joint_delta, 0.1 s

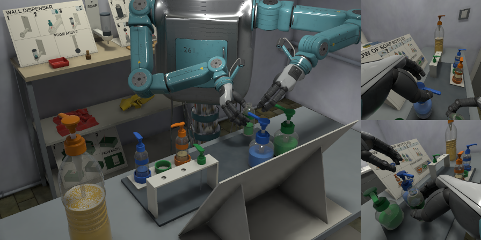R joints 50 -4 -86 106 -13 -85 137, 395 197 114, 29 77 -57, 93 -37 -3, 31, tips 15 22 124, 23 68 125, 6 69 126. L joints 86 82 -83 123 81 -34 52, 473 243 209, 5 -58 -81, -99 4 -10, 41, tips 16 -18 125, 24 -75 126, 7 -75 126. Torso joints 311. Base. Camera 1510 220 707, -86 -19 -48, -21 98 -2

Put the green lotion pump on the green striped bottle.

R528547531561526436504485t502526492i499488496m500486495 L525398504453466429474499t499500500i500500500m500500500 B500500500
